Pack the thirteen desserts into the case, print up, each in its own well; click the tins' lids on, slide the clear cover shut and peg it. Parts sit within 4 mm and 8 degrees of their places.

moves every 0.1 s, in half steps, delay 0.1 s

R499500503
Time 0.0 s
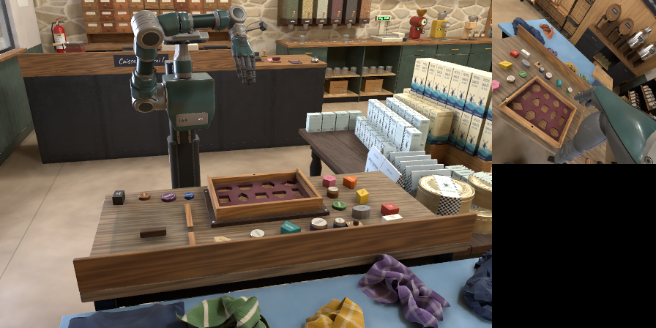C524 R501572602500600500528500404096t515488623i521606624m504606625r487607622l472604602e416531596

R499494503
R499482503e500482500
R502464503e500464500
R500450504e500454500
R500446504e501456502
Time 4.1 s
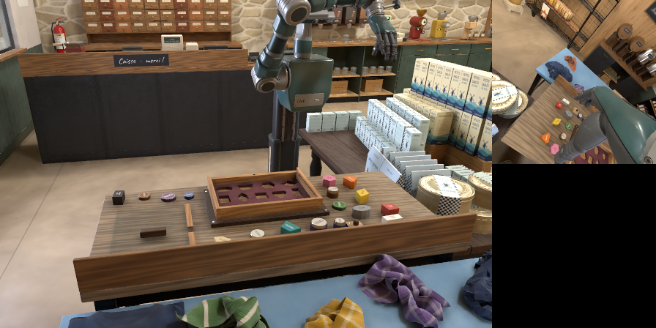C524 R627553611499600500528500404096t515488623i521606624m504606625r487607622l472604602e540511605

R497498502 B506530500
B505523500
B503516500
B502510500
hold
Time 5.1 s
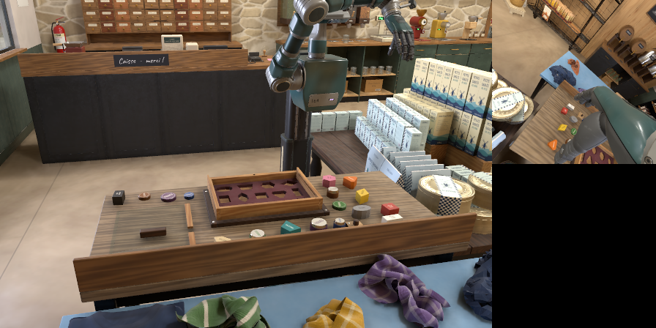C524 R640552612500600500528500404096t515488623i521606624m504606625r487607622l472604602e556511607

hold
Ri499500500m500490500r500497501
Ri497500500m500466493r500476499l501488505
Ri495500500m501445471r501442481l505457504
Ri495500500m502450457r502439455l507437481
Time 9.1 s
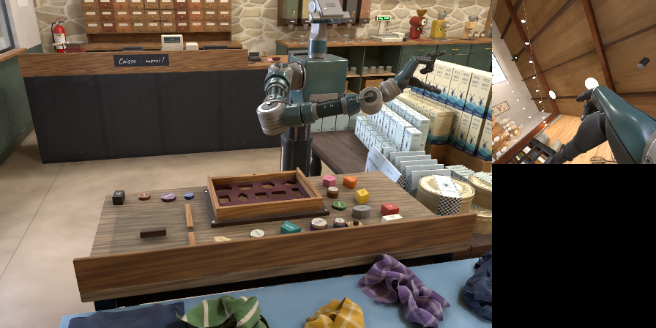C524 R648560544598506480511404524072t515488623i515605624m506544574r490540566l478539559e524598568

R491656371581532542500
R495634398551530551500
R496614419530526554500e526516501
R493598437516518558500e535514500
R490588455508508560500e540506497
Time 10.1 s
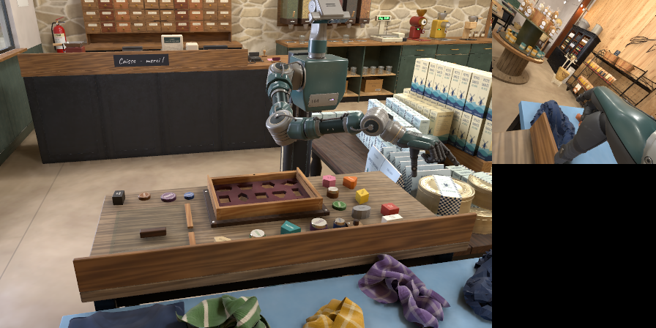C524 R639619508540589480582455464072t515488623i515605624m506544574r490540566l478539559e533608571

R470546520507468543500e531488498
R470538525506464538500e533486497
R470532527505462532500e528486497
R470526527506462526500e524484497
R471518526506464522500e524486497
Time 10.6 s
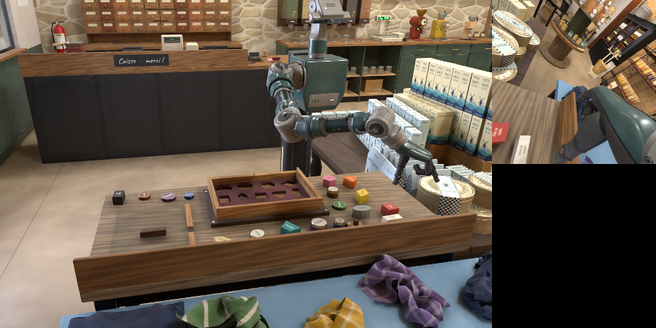C524 R630630513512599491599487491072t515488623i515605624m506544574r490540566l478539559e540605570

R477512523505466516500
R481508523506470510500
R482508520505474509500
R485504518504478507500
R488502514505480504500
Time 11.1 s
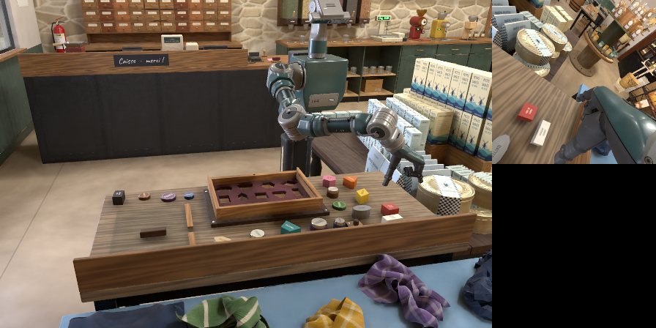C524 R623634518502600498598499519072t515488623i515605624m506544574r490540566l478539559e544603569

R491500512504484502500
R494500510501490502500
R498500508501496502500
hold
hold
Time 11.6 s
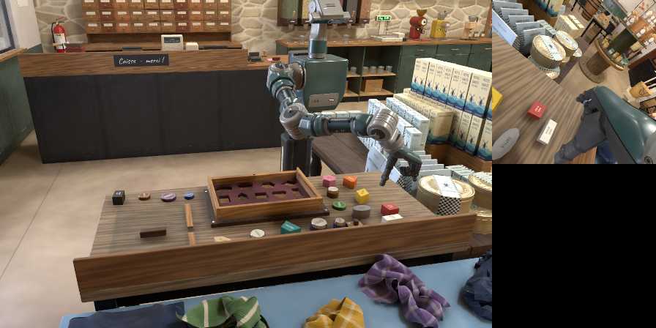C524 R621634521500600500596500528072t515488623i515605624m506544574r490540566l478539559e545602569

R501498502
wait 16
R500512504t500501500i500495501
R500528504t500506502i500490502
R502552503t500511501i500490501
R501568502t500513501i500493501
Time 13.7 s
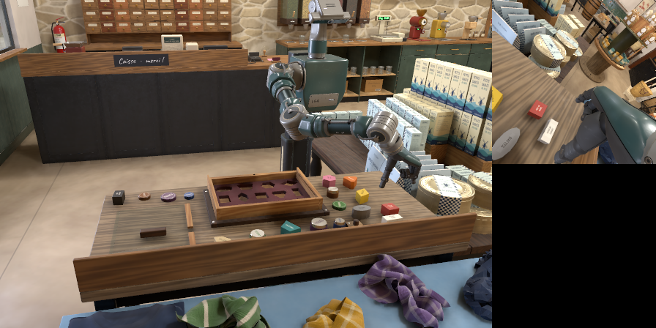C524 R621637520500600500596500528067t515489623i515600625m506544574r490540566l478539559e545603569

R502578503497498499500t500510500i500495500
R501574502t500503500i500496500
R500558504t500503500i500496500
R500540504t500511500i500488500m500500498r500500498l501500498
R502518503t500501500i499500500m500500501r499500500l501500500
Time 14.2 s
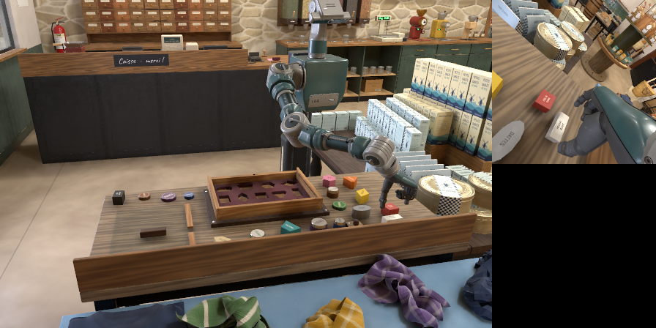C524 R621655520500600499596500529050t515502625i515591625m506544574r490540566l478539559e546611572

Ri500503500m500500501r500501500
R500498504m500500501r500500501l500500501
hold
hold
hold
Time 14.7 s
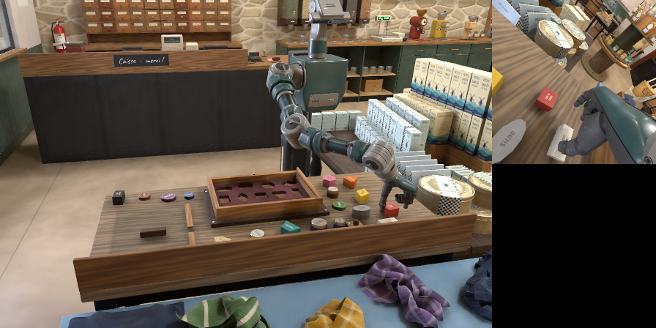C524 R621658520500600499596500529048t515503625i515591626m506544574r490540566l479539559e546612573

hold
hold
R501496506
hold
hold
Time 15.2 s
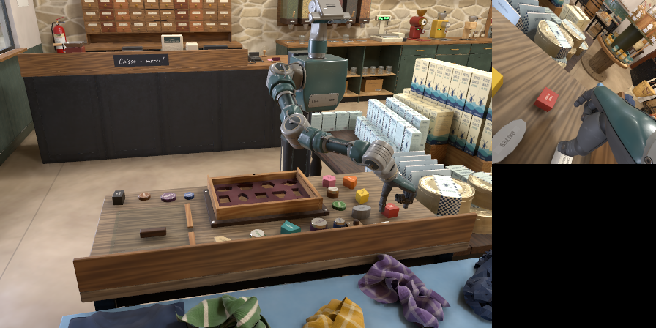C524 R621657520501600499596500529049t515503625i515591626m506544574r490540566l479539559e546612573

hold
R495500499495500499500
R488500491486500497500
R475502482477500493500
R467502476469500491500
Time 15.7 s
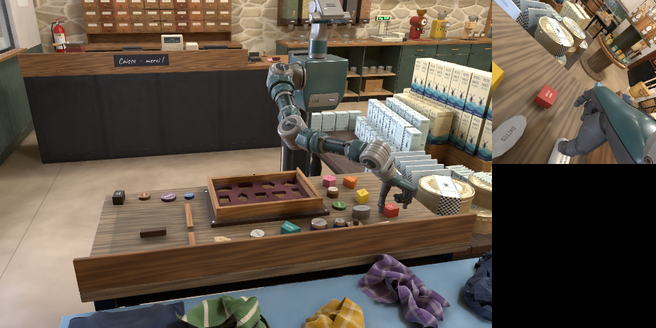C524 R620657519502600493596500529049t515503625i515591626m506544574r490540566l479539559e543613573

R460504472465500488500
R462506471465500488500
R470518476468500489500e448522515
R479530484474500492500t500502500i500498500
R490540494486500497500t500507500i500492500
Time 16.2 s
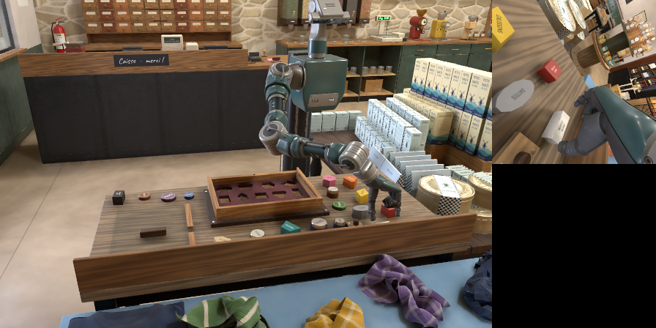C524 R611660510512593464596499529049t515503625i515591626m506544574r490540566l479539559e528620576

R497540499495500499500t500511500i500489500
R502526503t500511500i500489500
R502510503t500502500i500498500
Rt501511499i501490499m500500498r500500498l500500498
Rt502521497i502480497m500500497r500500497
Rt502525496i502476496m500500497l501500497
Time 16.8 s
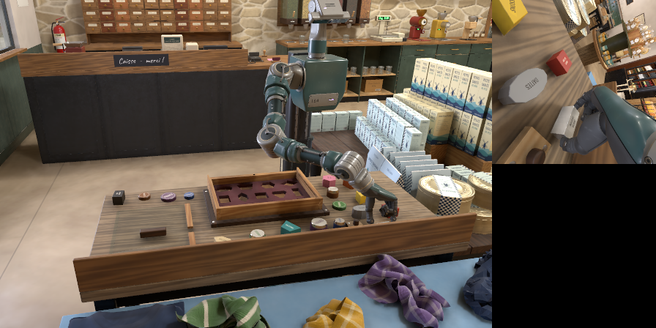C524 R610667509513591460596499529037t515510625i515582626m506544574r490540566l479539559e526624578

Rt502527495i502473495m500500497r500500497
Rt502527495i503473495m500500497r500500497l501501497
Rm500500497r500500497
R501496502m500500497r500500497l500500498
R501480502m500500497r500500497l500500498
R499458503
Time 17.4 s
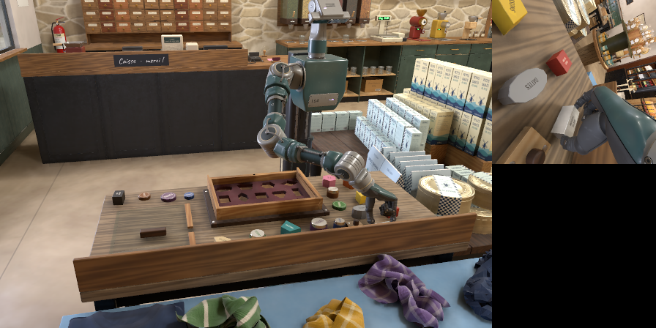C524 R610667509513591460596499529035t515513624i516581625m506544568r490540560l479540554e526624578

R497432507500506500500m500500497r500501498l500501498
R494420513500512500500
R480430526500524500500
R465454539500534500500m500501498r499501499l500501499
R455478550500540500500
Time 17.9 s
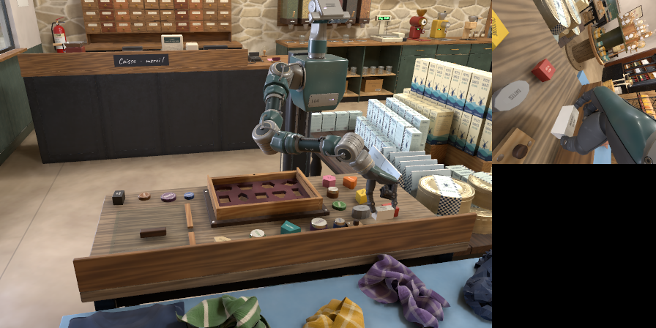C524 R608651512509591459598499520035t515513624i516581625m506544564r490541558l479540552e520620577

R453490554500540500500
R454498555500540500500t503526495r500501499
R453500554501540502500
R453500554501540502500
R451500555500540500500
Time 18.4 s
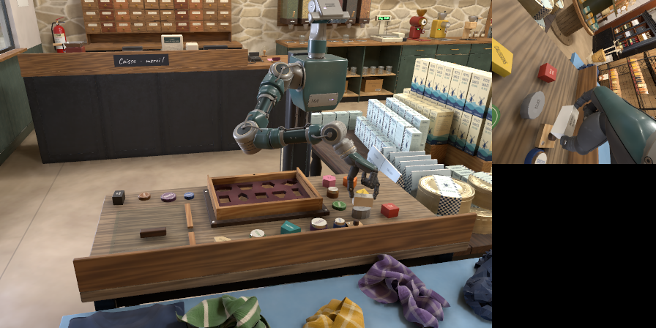C524 R594648525494591459599499484035t516513624i516581625m506545563r490542557l478541551e503623584

R451498555500540500500
R451498555501540502500
R453498554501540502500
R453500554500540500500
R452500552500540500500
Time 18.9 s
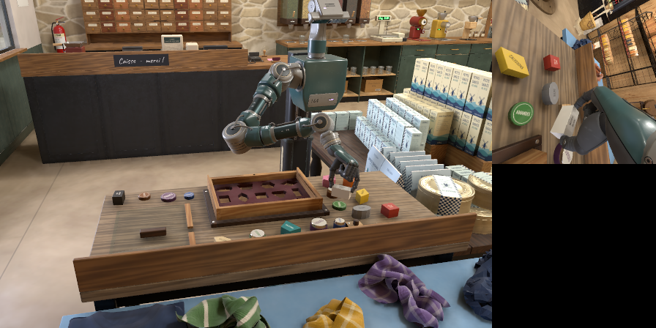C524 R581648539481591464587499450035t516513624i516581625m506545563r490542556l478541551e493626592

R452500552501540502500
R450498553501540502500
R450498553501540502500
R450500553501540502500
R452500552501540502500
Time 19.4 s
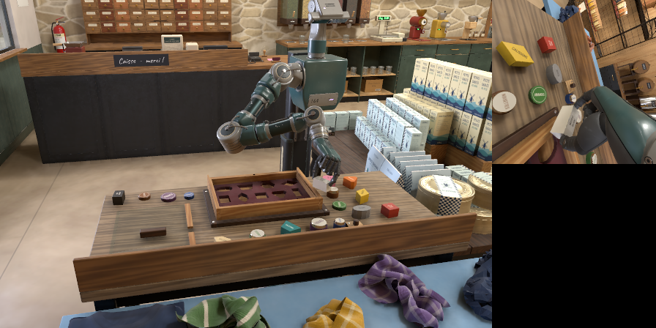C524 R567648552470591473564498423035t516513624i516581625m506545563r490542556l478541551e488628599

R452502552501540502500e489504516
R452504552501540502500
R456518547501540502500
R463532540501536502500
R477540528502524503500
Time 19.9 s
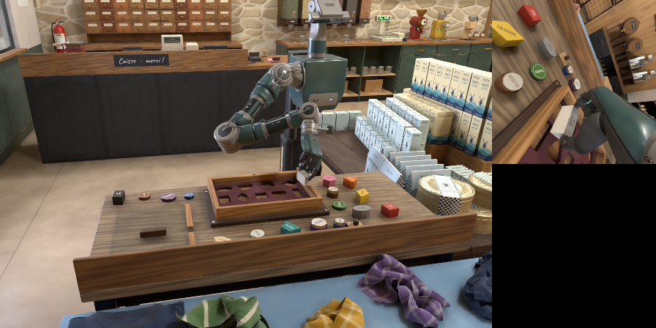C524 R553650565463592485532498405035t516513624i516581625m506545563r490542556l478541551e485630604

R490538515502512503500
R499524505
R502508503500502500500
hold
hold
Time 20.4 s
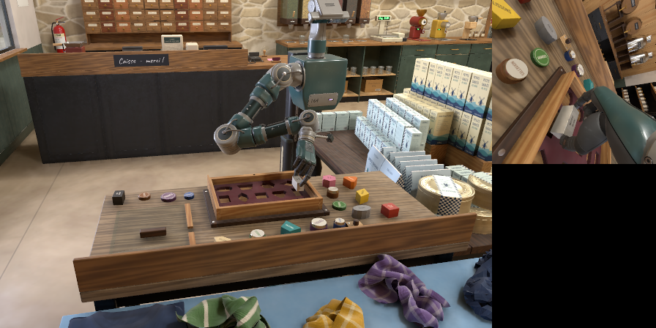C524 R550657569461592491521499402035t516513624i516581625m506545563r490542556l478541551e484633608

R501516502501498502500
R501532502501496502500
R502538503
R502530503
R502518503
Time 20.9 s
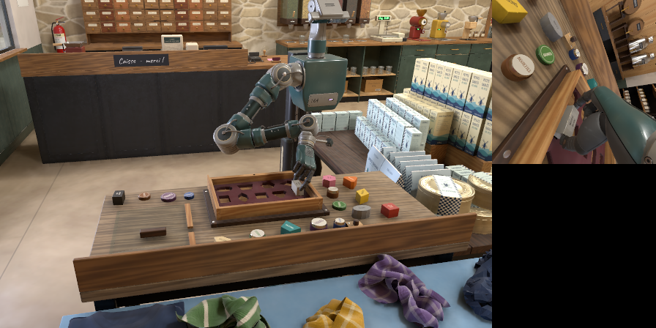C524 R550663569460591491522500402035t516513624i516581625m506545563r490542556l478541551e483634610

hold
hold
R501498502
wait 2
R501500502t500514499i500486499
R501502502t500501500i500499500
Rt500499500i500501500
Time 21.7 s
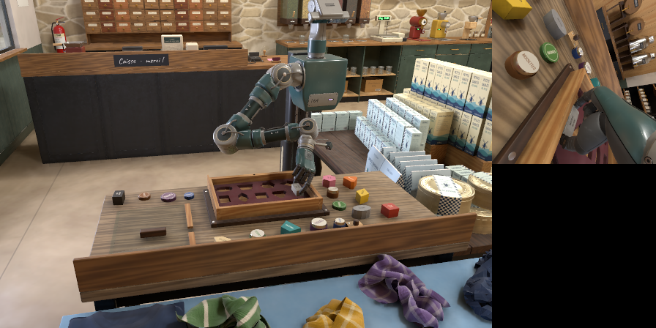C524 R550665569461591491522500402036t516512625i515582626m506545563r490542556l478541551e483634611

Rt500498500i501501500
Rt500498500i500502500
R502498503t500498500i500502500
R504484502t500495500i500505500m500499504r500499503l500500502
R508466498i500504500m500499506l500499503
R522450487504502495500t499497500i499502500m500500507r500497505l501498506e523496468
R542444473510502489500t499503500i499497500m500500508r500499508l501498507
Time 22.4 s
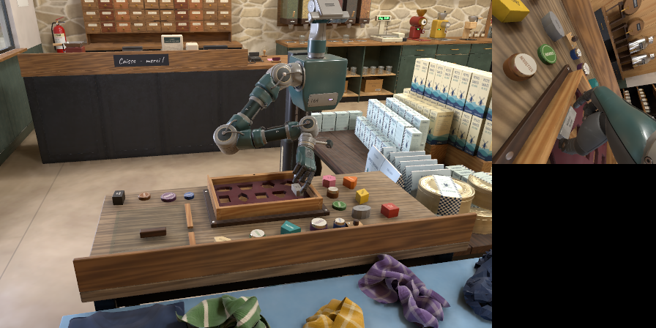C524 R550662569461591490522499402044t516506625i516588626m506544566r490541559l478541553e484634610

R562458456512502486500t499504500i499496500
R576480448513502483500i500496500r500501504
R581492445513504483500t500503500i500496500
R581496445513504483500t500503500i500496500
R583498444512502481500t500503500i500495500
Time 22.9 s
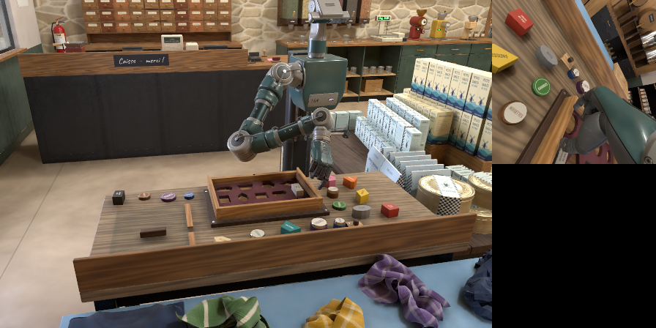C524 R567654558472596502520507402039t515509625i515584626m506544574r490540566l479539560e500637598

R583500444512502481500t500503500i500497500
R581500445510502482500t500503500
R581500445511502484500t501505499i501494499r500500499l500500499e568490469
R578504447511502484500t500501500i501500500r499500500l501500500
R571510451510504485500i500501500r499500500l501500500
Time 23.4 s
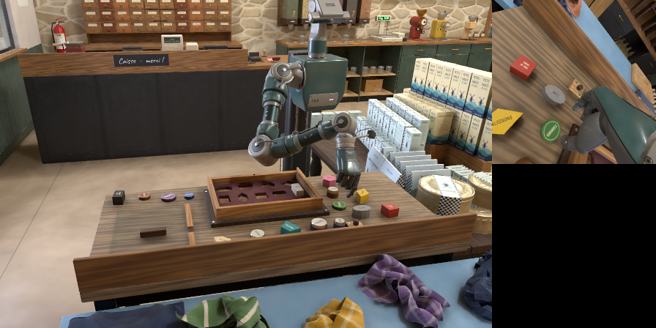C524 R589654543487598514520516403032t515514624i515578625m506544574r490540566l479539560e520638589

R551518465506502487500t500499500r500500501l500500501
R531522482
R510516494
R503506501499502498500
hold
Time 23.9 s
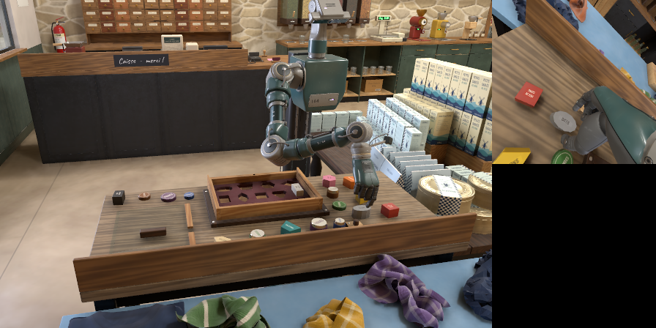C524 R601658535496598520520521404032t515515624i515579625m506544574r490540567l479539560e530637587

hold
R501518502
R500536500t500503500i500497500
R498548501t500509500i500492500
R501544502t500512500i500488500
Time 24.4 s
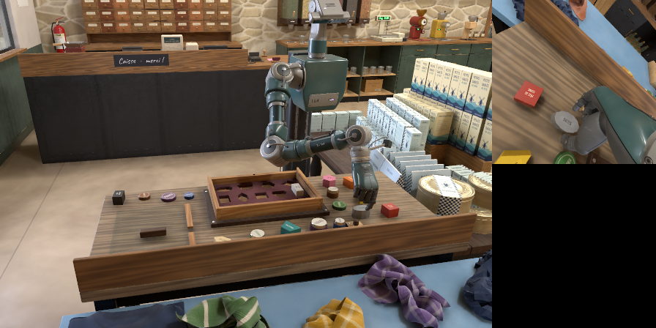C524 R601662534497598520520520404031t515515624i515579625m506544574r490540567l479539560e530638588

R501528502t500504500i500494500l500500499
Rt500505499i501494499m500500499r500500499
Rt501516496i502485496m500500497r500500497l501500497
Rt502526493i503477493
Ri503477493m500500497r500500497l501500497
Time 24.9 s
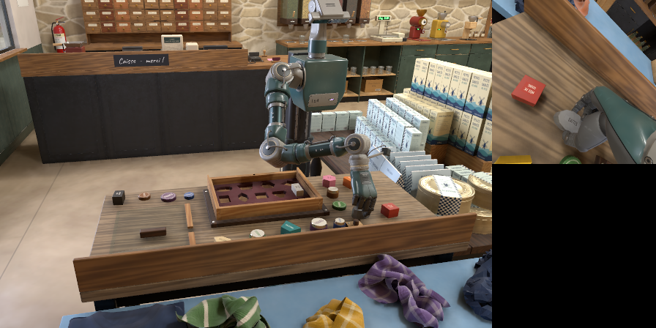C524 R600668534497598520520520404020t515522624i515570625m506544573r490540566l479539559e529640590

Rt502526492i503476492m500500497r500500497l501500497
Rm500500497r500500497
Rm500500497r500500497l500500498
R500498504t502525493m500500497r500500497l500500498
R502482503
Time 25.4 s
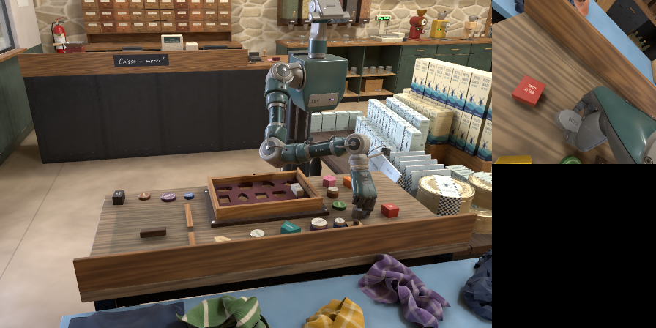C524 R600668534497598520520520404018t515523624i514570625m507544568r490540561l479539555e529640590

R499460503i504475492m500500497r500501497l500501498
R493432504
R478418511
R448428519m500501498r500501499l500501499
R420454529e429492505
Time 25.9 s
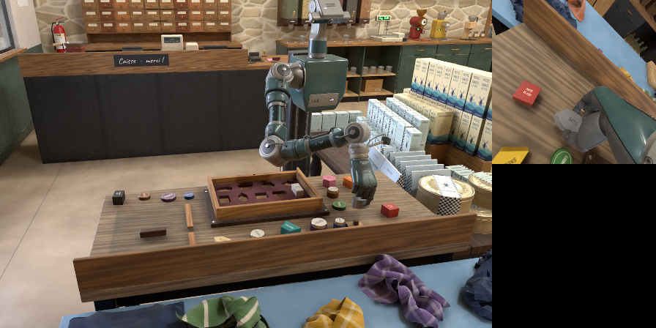C524 R598656535497598520520520404018t515523624i514570625m507544564r490541557l479540552e528637587

R402478535
R396492536r499501499l500501499
R396500536
R399500537
R399500537
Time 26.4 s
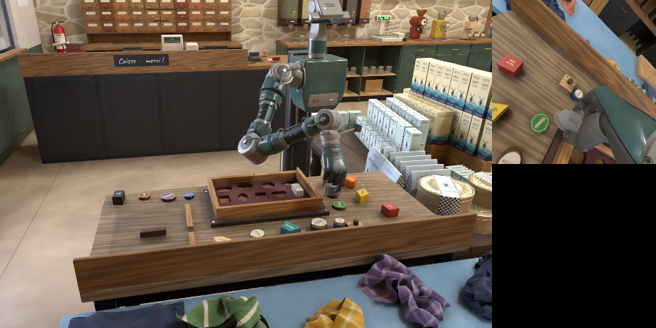C524 R573650543497598519520520404019t515523624i514570625m507545563r490542556l478542551e506637594

R399498537
R396498536
R398498535
R398500535
R399500537
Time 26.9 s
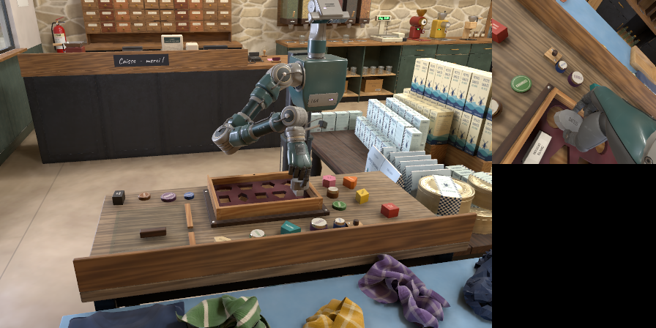C524 R546650552497598519520520404019t515523624i514570625m507545563r490542556l478542551e481632610

R397498538500498500500e417442591
R399496537e434456597
R400498536e460484601
R399498537e483510601
R397500538
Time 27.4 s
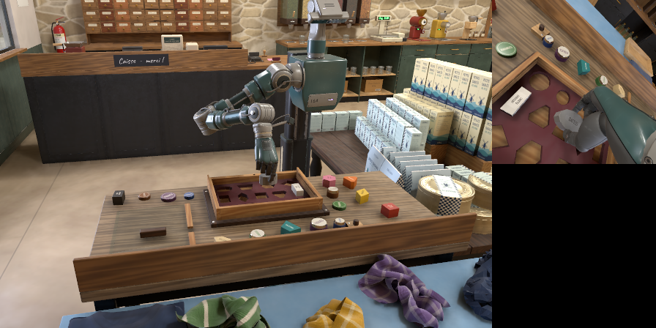C524 R519650561497598519521519404019t515523624i514570625m507545563r490542556l478542551e462621634

R394500537503500501500
R394502537
R399506537
R410526533501500502500
R426544528
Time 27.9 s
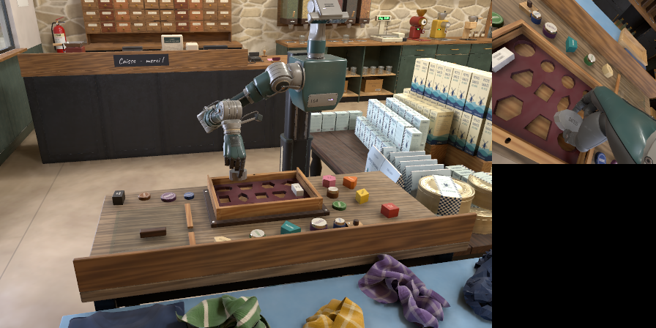C524 R492650570497598520521520404019t515523624i514570625m507545563r490542556l478542551e464627657

R453550519
R480544510
R497526502
hold
R503500501
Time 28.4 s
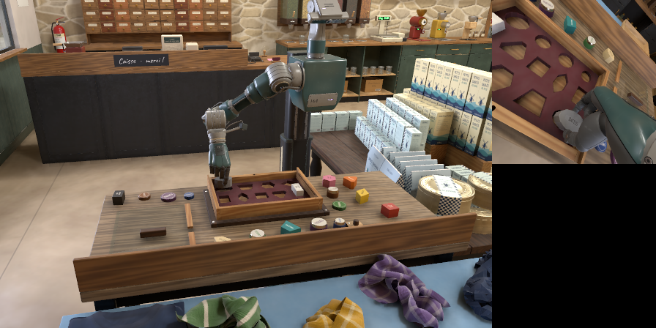C524 R481660574497598520521520404019t515523624i514570625m507545563r490542556l478542551e468631665

hold
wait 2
R502500499
R503500498
hold
hold
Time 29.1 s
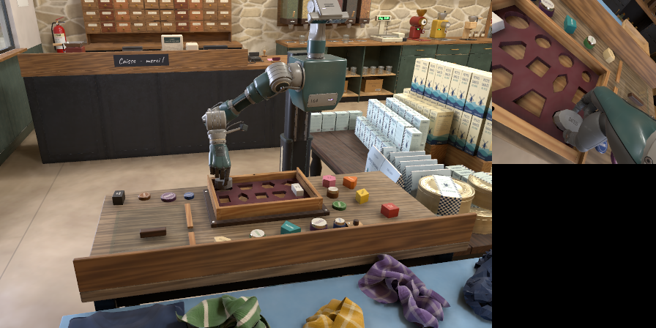C524 R481661574497598520521520404019t515523624i514570625m507545563r490542556l478542551e468631665

hold
R500506500497498499500
R500514500495496499500
R501522502
R501522502
R501516502
